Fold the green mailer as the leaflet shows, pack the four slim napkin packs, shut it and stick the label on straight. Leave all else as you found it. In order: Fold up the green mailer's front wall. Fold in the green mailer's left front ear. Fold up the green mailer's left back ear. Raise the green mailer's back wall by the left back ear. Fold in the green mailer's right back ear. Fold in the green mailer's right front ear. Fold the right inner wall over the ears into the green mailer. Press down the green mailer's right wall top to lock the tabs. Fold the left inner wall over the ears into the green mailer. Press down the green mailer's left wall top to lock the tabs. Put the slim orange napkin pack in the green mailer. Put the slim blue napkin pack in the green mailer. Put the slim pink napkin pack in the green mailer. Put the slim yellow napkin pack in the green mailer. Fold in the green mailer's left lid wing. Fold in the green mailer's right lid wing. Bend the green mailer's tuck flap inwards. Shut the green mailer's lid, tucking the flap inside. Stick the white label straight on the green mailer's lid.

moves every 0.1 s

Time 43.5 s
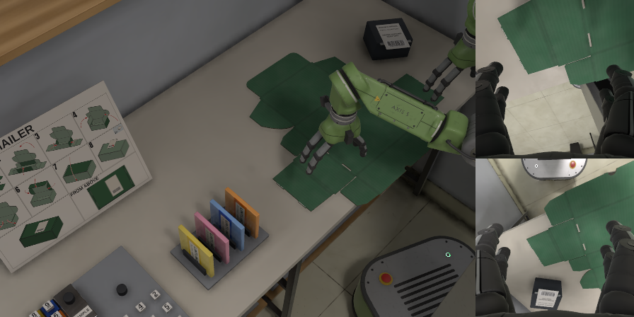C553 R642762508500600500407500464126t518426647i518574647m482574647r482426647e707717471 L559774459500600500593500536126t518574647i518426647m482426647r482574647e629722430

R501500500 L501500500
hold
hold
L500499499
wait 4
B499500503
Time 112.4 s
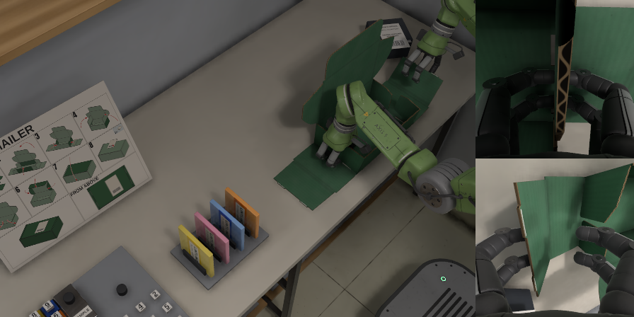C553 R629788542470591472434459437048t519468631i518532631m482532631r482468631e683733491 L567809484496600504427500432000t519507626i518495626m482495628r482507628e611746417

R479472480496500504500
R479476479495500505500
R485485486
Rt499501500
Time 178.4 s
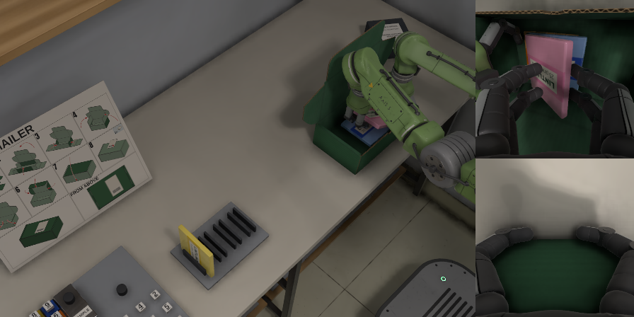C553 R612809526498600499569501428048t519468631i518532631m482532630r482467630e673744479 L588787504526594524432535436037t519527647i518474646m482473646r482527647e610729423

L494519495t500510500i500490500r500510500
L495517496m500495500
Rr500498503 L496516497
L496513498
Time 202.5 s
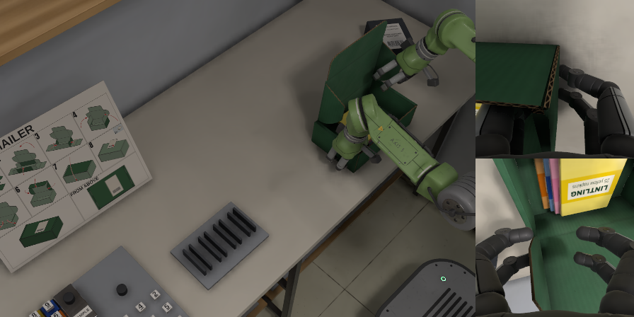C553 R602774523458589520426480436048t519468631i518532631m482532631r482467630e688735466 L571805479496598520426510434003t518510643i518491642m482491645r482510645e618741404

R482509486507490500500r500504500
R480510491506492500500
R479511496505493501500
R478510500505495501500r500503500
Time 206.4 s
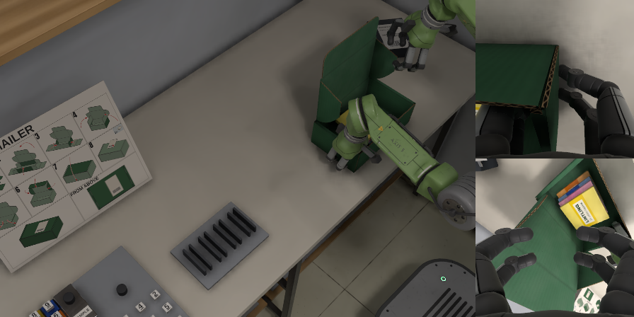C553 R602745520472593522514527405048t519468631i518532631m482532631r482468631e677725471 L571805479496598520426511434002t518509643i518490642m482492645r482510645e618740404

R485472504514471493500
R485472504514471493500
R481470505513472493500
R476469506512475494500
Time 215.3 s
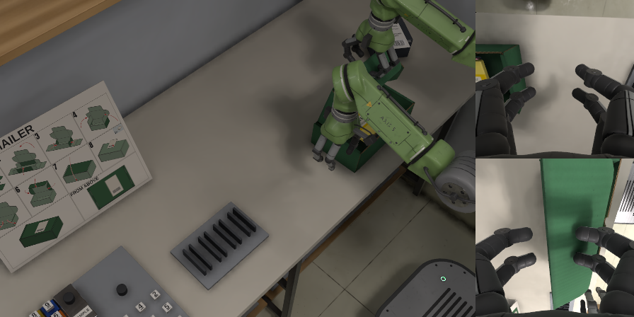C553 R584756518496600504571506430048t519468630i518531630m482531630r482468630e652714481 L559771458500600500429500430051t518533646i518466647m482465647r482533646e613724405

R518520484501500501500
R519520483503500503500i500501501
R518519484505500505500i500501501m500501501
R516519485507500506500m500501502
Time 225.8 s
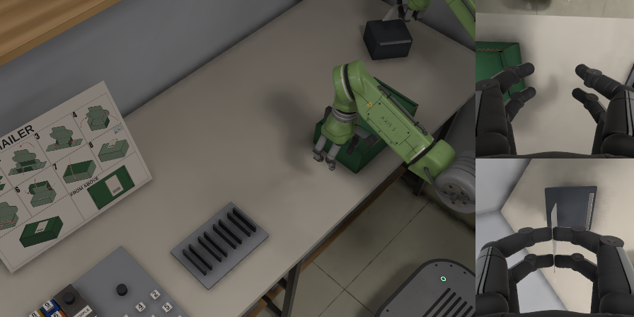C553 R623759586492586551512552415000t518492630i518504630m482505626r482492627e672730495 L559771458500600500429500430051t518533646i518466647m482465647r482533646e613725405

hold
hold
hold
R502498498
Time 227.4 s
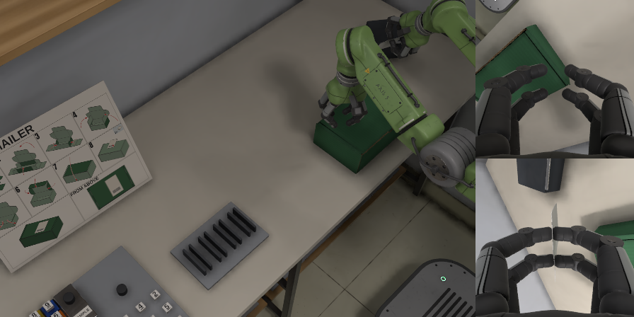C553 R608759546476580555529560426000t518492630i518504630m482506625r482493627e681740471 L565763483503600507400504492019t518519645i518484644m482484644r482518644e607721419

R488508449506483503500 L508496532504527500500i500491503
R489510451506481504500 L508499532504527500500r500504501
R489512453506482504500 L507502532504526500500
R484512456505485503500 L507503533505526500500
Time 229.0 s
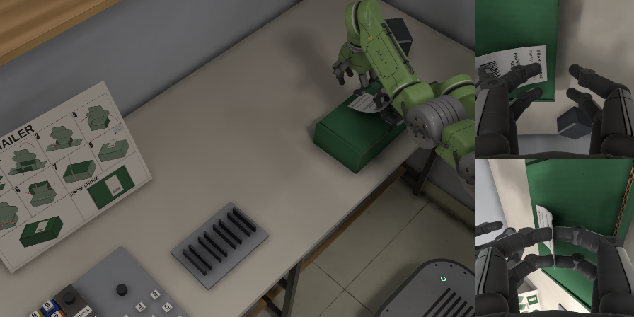C553 R597780506451571551548571448000t518492630i518504630m482506625r482493627e702749456 L579771520509599514430496571034t518525647i518475647m482475646r482525646e605722442

R502508498 L506509504
R501504498 L504507502
L504505501
L503503500
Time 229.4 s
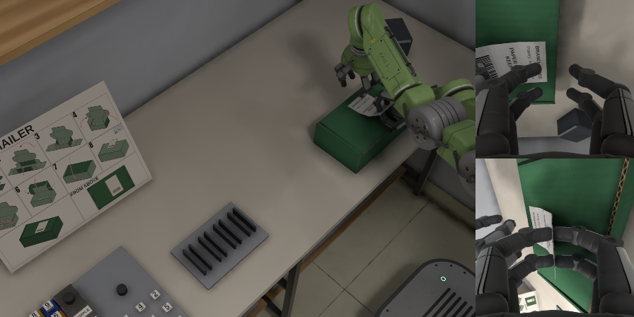C553 R598782506451571551548571448000t518492630i518504630m482506625r482493627e702749455 L581775522509598515430495571034t518525647i518475647m482475646r482525646e606724442

hold
Ri500487492m500494496
hold
hold
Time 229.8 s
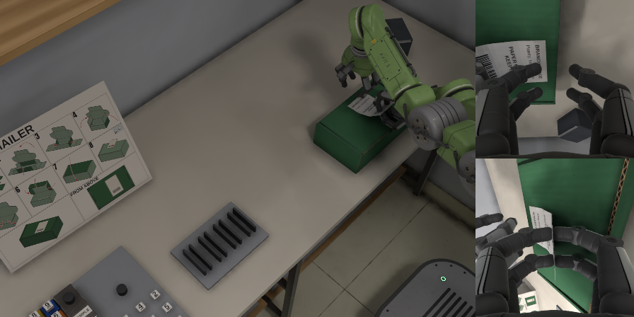C553 R598782506451571551548570448000t518492630i518504630m482506625r482493627e702749455 L581775522509598515430495571034t518525647i518475647m482475646r482525646e606724442

hold
hold
L500498498
hold
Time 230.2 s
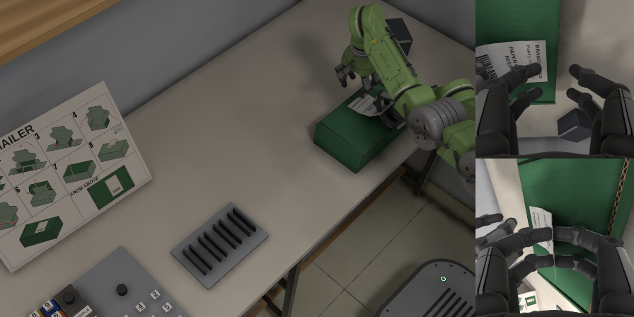C553 R598782506451571551548570448000t518492630i518504630m482506625r482493627e702749455 L581775522509598515430495571034t518525647i518475647m482475646r482525646e606724442

hold
L501500499
hold
Rt500504498i500493497m500497498r500504498 L501504499
Rt500501500i500499500m500499500r500501500 L500512498
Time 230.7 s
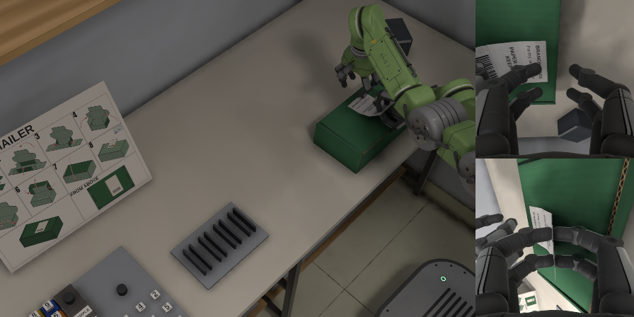C553 R598782506451571551548570448000t518492630i518504630m482506625r482492627e702749455 L581776522509598515430495571034t518525647i518475647m482475646r482525646e606724442

Rt500499500i500501500m500501500r500499500 L500517498
Rt500498499i500502499m500502500r500498500 L500515498
Rt500498499i500502499m500503500r500497500 L500512499
Rt500497500i500503500m500503500r500497500 L500510499
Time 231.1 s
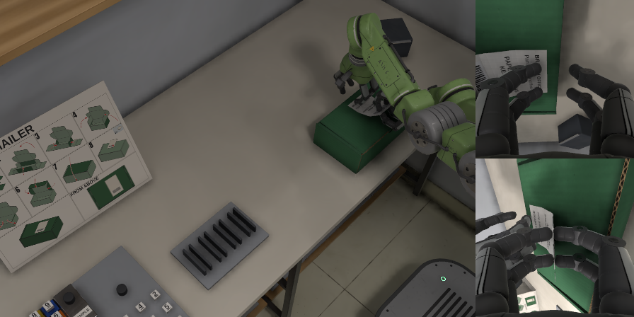C553 R598782506451571551548570448000t518490630i518505630m482508626r482491627e702749455 L581782522509598515430495571034t518525647i518475647m482475646r482525646e606727441

Rt500493500i500512500m500508502r500493501 L501508499
Ri500514499m500508503r500494502 L501509498
Ri500513499m500507504 L500510499
Ri500508498m500504503r500498502
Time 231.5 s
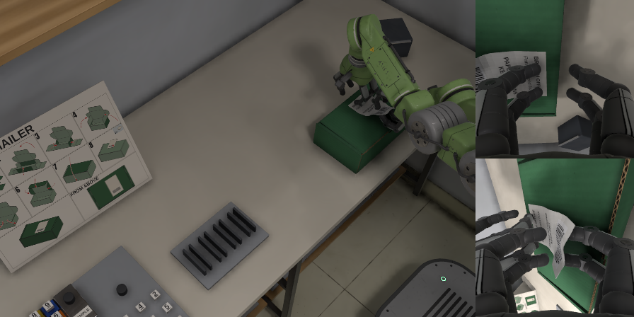C553 R597782505451571551548571448019t518483630i518518631m482516629r482484629e702749456 L581783522508598515430495571035t518525647i518474645m482475646r482525646e606727442

Rt500500501 Li500501502
R502500500500500500500m500501501
Ri500502499 Li500502503
Ri500501499m500501500
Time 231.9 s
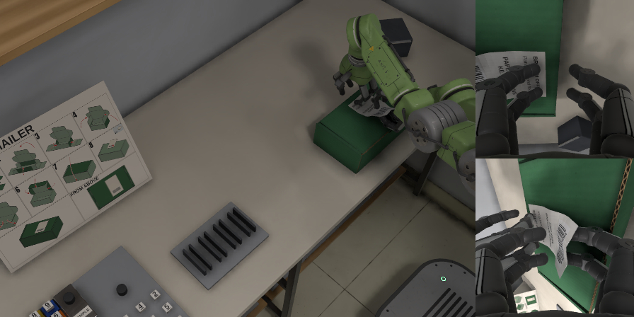C553 R597782506450571551548571448021t518483631i518520630m482518631r482483630e702750456 L581783522509599515430496571035t518525647i518474645m482475646r482525646e606726442

Ri500500499
R502501499 Li500502503
R503501498i500499500
R505501496i500499500 L501510498
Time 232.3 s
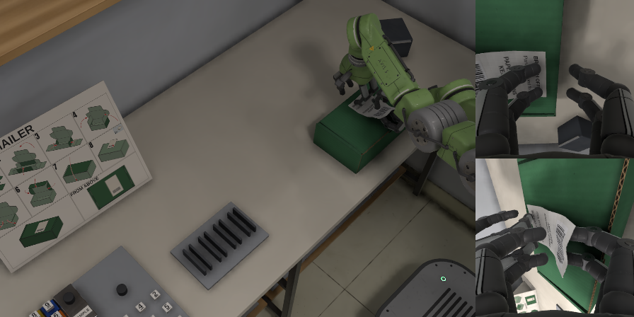C553 R598782505450571551548571448020t518483631i518519630m482519630r482483630e702750455 L581783522508599514430496571035t518525647i518474646m482475646r482525646e606726442

R506502495i500499500 Li500502503
R507502494
R508502492
R508502492
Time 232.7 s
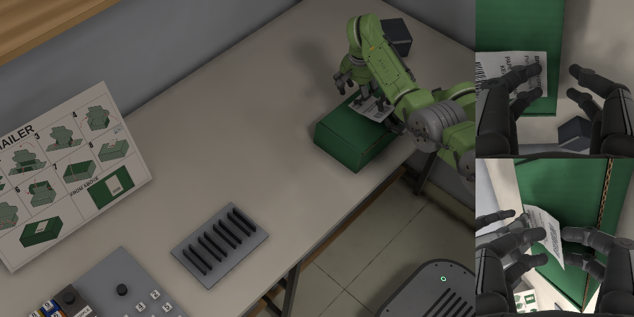C553 R600782503451571551548571448015t518483631i518515629m482519630r482483630e705749455 L581783522508599514430496571033t518525647i518476647m482475646r482525646e606726442

R509502492m500498501
R509501491i500504502m500498500
R509499491 Li500499502
R513493494i500500501
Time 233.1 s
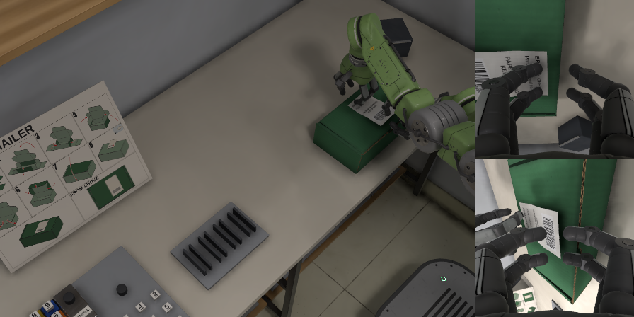C553 R604782499451571551548571448018t518483631i518518630m482517631r482483630e710749454 L581783522508599514430496571033t518525647i518476647m482475646r482525646e606726442

R519487501e517498496 Li500498502
R526482511499500498500i500499500e516497493
R531479522497500496500e511495490
R532477530494500494500 L501511499500501501500i500498503
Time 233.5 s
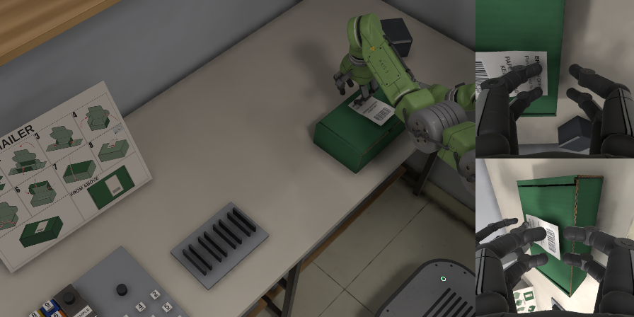C553 R615775503452573549550569447018t518484631i518517631m482517630r482483630e716747451 L581783522508599514430495571033t518525647i518476646m482475646r482525646e606726442

R532477535493500493500 L501511500496501505500
R532477537493500493500 L502513500493500507500i500497503
R532478537493500492500 L502514501493500508500
R529480534494500492500 L502513500495500507500
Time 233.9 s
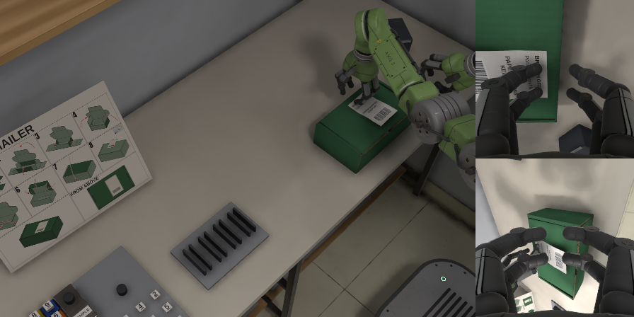C553 R629766517459582541556558440018t518484631i518517631m482517630r482483630e711744449 L582783522499600505431496572033t518525647i518476646m482475646r482525646e608723447

R524483529495500493500
R516488521496500495500
R507494510 Li500496502
hold
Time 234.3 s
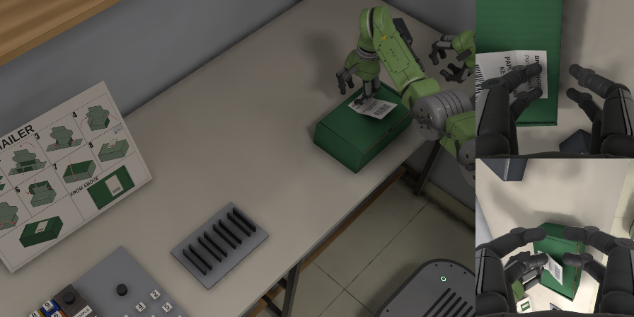C553 R637760526465586536560550438018t518484631i518517631m482517630r482483630e704742453 L582783522496600503431495572033t518525647i518476647m482475646r482525646e609723448

hold
Lm500500501
L500512498500500500500i500496503
hold
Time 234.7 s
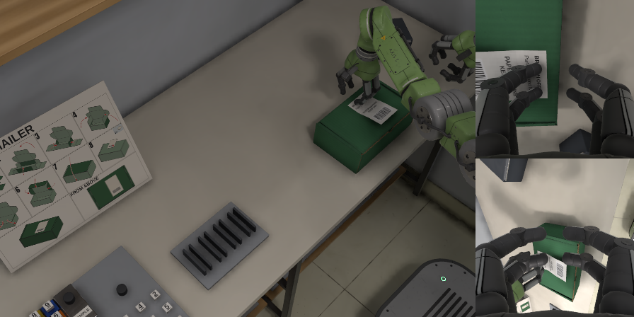C553 R637760526465586536560550438018t518484631i518517631m482517630r482483630e704742453 L582784522496600503431495572034t518525647i518476646m482475646r482525646e609723448

R498501502
R497502502
Li500495502
hold
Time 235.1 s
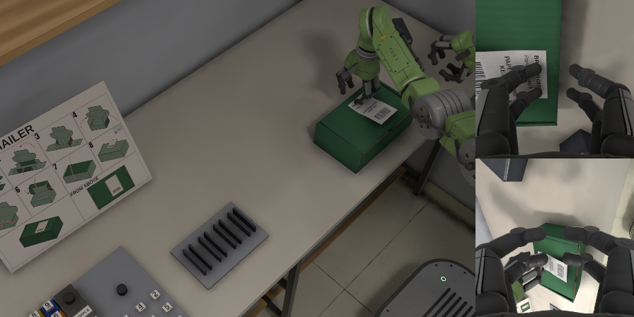C553 R636761526465586536560550438018t518484631i518517631m482517630r482483630e704742453 L582783522496600503431496572034t518525647i518475647m482475646r482525646e608723448

Lm500500501
hold
L501510498
L501501498
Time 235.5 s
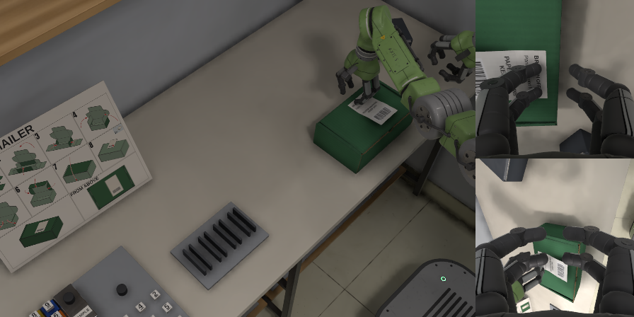C553 R636761526465586536560550438018t518484631i518517631m482517630r482483630e704742453 L582784522497600503431496572034t518525647i518475646m482475646r482525646e608723448

L502491498
L510484491500500500500i500495502m500499501
L520481480499500499500i500501500e510509484
L526488472498500498500i500503498m500500499
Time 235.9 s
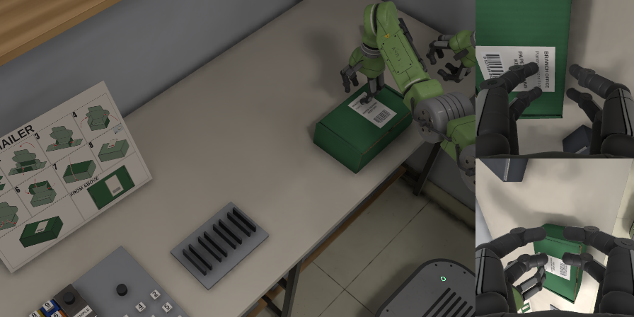C553 R636761527465587536560550437018t518484631i518517631m482517630r482483630e704742453 L586779519497600502431497572038t518525647i518471649m482474647r482525646e611724444

L525495472498500498500i500504498
L518504479498500498500
L510512489
L504515496
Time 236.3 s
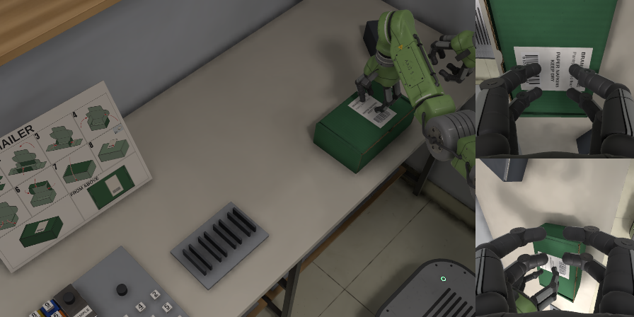C553 R636761526465587536560550438018t518484631i518517631m482517630r482483630e704742453 L593780511499600500431499572034t518525647i518475647m482475646r482525646e615729437

L501513498
L500512498
L501512498
L501510498
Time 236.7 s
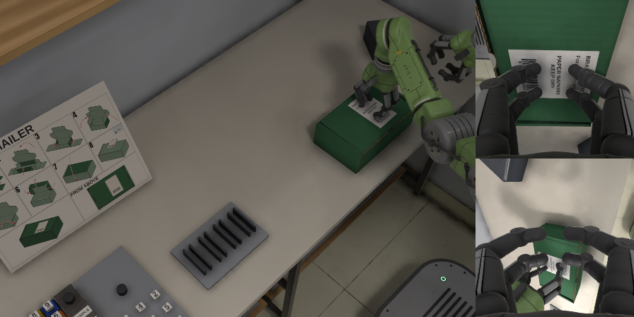C553 R636761526465587536560550438018t518484631i518517631m482517630r482483630e704742453 L593784511499600500431499572033t518524646i518475647m482475646r482524646e615730437

L501512498
L501513498r500501501
L501512498
L502504497r500502502
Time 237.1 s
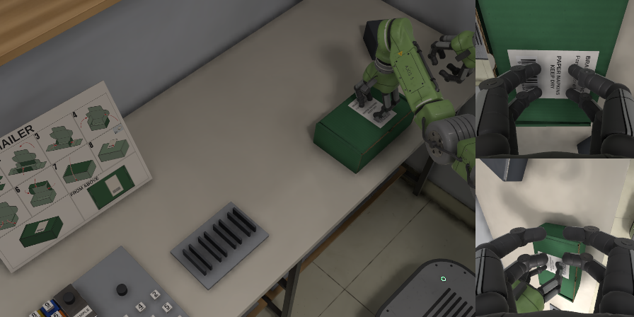C553 R636761526465586536560550438018t518484631i518517631m482517630r482483630e704742453 L593784511498600501431498572033t518524646i518475646m482475646r482524646e615731437

L503495496m500501501
L505491493t500501501
L508491491
L510497489t500499500r500499499
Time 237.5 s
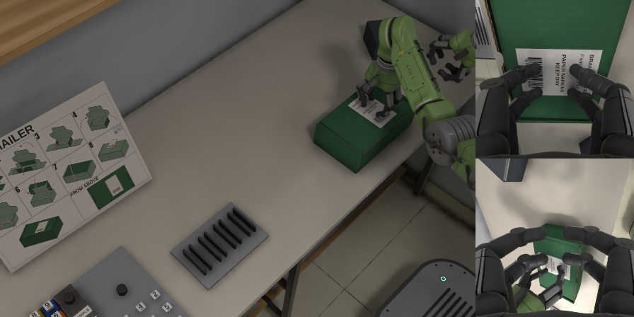C553 R636761527465587536560550437018t518484631i518517631m482517630r482483630e704742453 L595782509499600500431500572035t518526647i518475647m482475647r482526648e616730435

L508504491
L504509495
L501512498
L500512499
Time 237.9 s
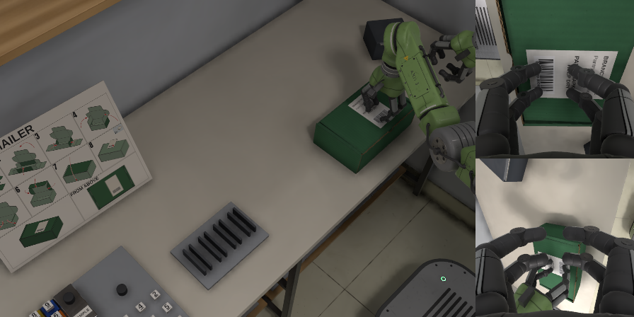C553 R636761526465587536560550438018t518484631i518517631m482517630r482483630e704742453 L597784507499600500431499572033t518524646i518475647m482475647r482524646e617732433

L500512498t500502500
Lr500502501
L501512498t500503501
Lr500502501
hold
Lt500503502r500503502
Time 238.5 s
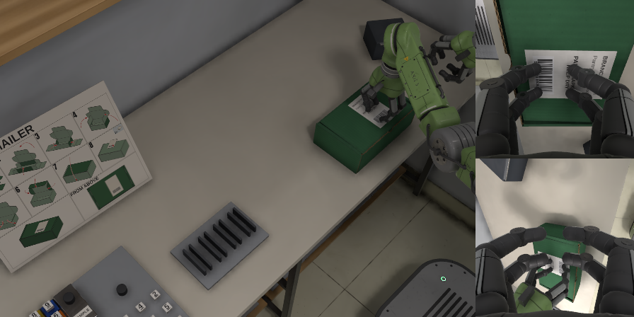C553 R636761526465586536560550438018t518484631i518517631m482517630r482483630e704742453 L597784507499600501431498572032t518523646i518475646m482475646r482524646e617732433

Lt500504502
L500510498i500499501
L500499498r500504502
L499484497t500505502
L492468489500497500500t500503501
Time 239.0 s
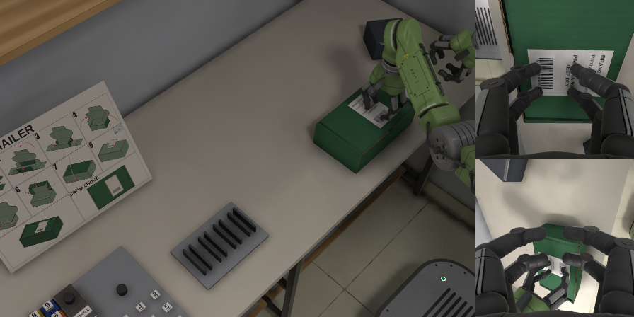C553 R636761527465587536560550437018t518484631i518517631m482517630r482483630e704742453 L597780507499600500431500572037t518528648i518474647m482475647r482527648e617731433

L484459478502493502500t500499499r500499499
L476465466503489504500t500497499
L469473459503487505500i500501499
L466479457503486506500r500499500
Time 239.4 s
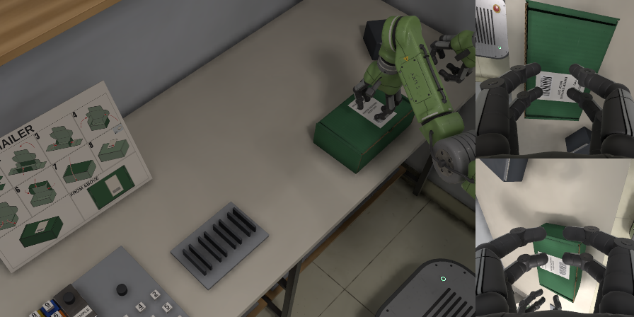C553 R636761526465587536560550438018t518484631i518517631m482517630r482483630e704742453 L586767493493600505420492560034t518525647i518475647m482475647r482525647e616729423

L465480457503486506500
L465481458502486506500
L466481458502486505500
L470482462502487505500
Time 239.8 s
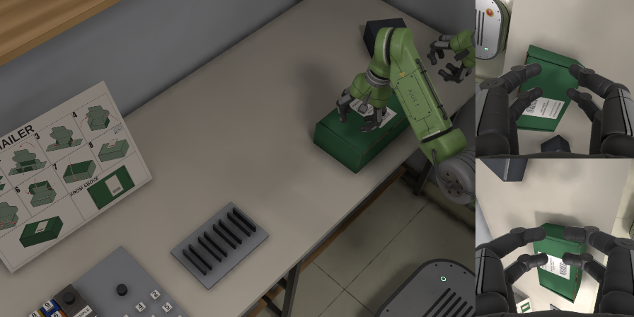C553 R636761526465587536560550438018t518484631i518517631m482517630r482483630e704742453 L571759476485599507411483543034t518525647i518475646m482475647r482525647e616729412

L475485468502490505500
L485491481501494503500
L495497492
hold
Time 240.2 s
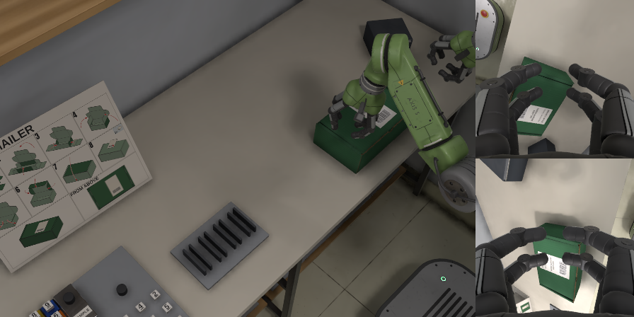C553 R636761526465587536560550438018t518484631i518517631m482517630r482483630e704742453 L566756469481598507409480536034t518525647i518475646m482475647r482525647e616729407

hold
L501499500
hold
hold
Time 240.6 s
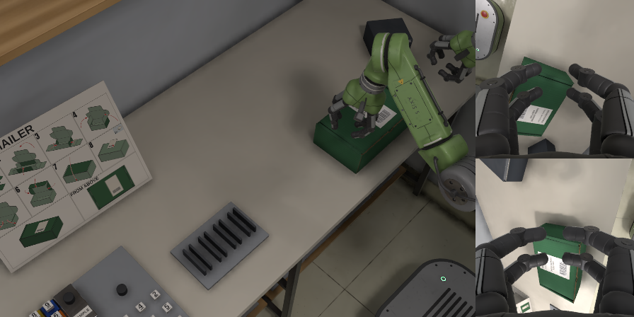C553 R636761526465587536560550438018t518484631i518517631m482517630r482483630e704742453 L566756469481598507409480536034t518525647i518475646m482475647r482525647e616728408

hold
hold
hold
hold
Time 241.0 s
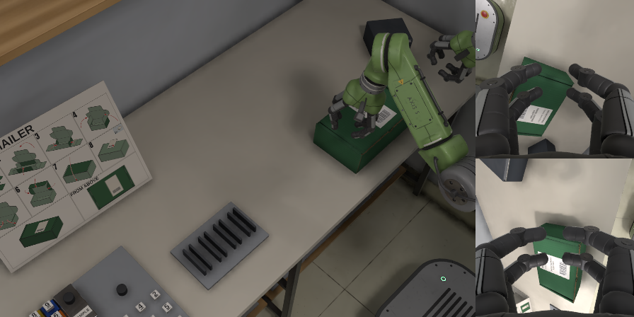C553 R636761526465587536560550438018t518484631i518517631m482517630r482483630e704742453 L566756469481598507409480536034t518525647i518475646m482475647r482525647e616728408

hold
hold
hold
hold
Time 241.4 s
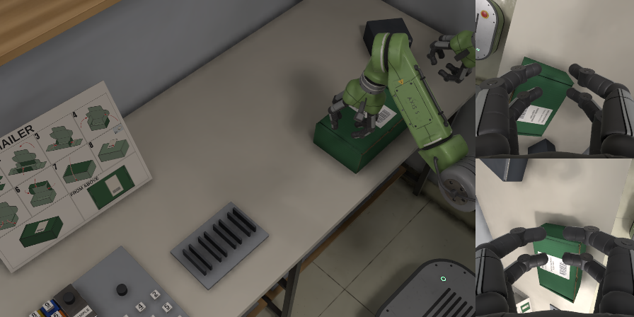C553 R636761526465587536560550438018t518484631i518517631m482517630r482483630e704742453 L566756469481598507409480536034t518525647i518475646m482475647r482525647e616728408

done
